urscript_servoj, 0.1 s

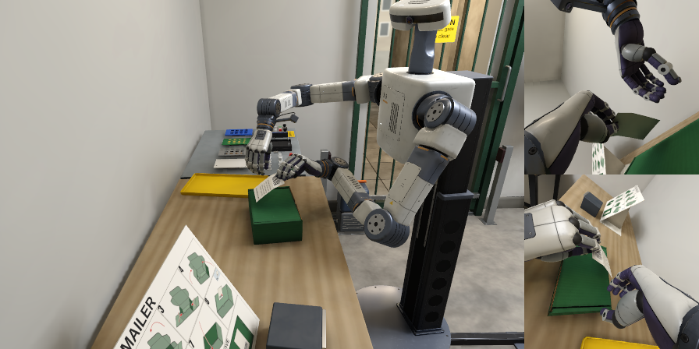R joints 78 40 -80 101 83 -57 -3, 551 -61 1011, 0 0 -100, 46 89 0, 34, tips 15 22 125, 21 71 126, 4 71 126, -13 72 122, -28 74 109. L joints 29 13 -76 109 105 99 -116, 505 44 1024, 82 43 -37, -41 0 -91, 0, tips 15 -43 124, 21 -54 125, 4 -52 125, -13 -48 122, -27 -51 110. Torso joints 742. Base. Camera 660 1113 1528, -8 -91 -42, -99 10 -3
servoj([1.3536, 0.6954, -1.3922, 1.7594, 1.4474, -0.9900, -0.0549]) # right
rq_move(164) # right
set_thumb([0.015, 0.022, 0.125]) # right
set_index([0.021, 0.071, 0.126]) # right
set_middle([0.004, 0.071, 0.126]) # right
set_ring([-0.013, 0.072, 0.122]) # right
set_little([-0.028, 0.074, 0.109]) # right
servoj([0.5080, 0.2321, -1.3215, 1.9110, 1.8349, 1.7193, -2.0167]) # left
rq_move(255) # left
set_thumb([0.015, -0.043, 0.124]) # left
set_index([0.021, -0.054, 0.125]) # left
set_middle([0.004, -0.052, 0.125]) # left
set_ring([-0.013, -0.048, 0.122]) # left
set_little([-0.027, -0.051, 0.110]) # left
set_torso([0.742])
set_base([0.000, 0.000, 0.0000])

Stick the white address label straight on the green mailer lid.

rq_move(165) # right
servoj([0.5078, 0.2345, -1.3214, 1.9127, 1.8361, 1.7180, -2.0151]) # left
set_thumb([0.016, -0.053, 0.120]) # left
set_index([0.020, -0.047, 0.122]) # left
set_middle([0.004, -0.047, 0.122]) # left
set_base([0.000, 0.000, -0.0001])
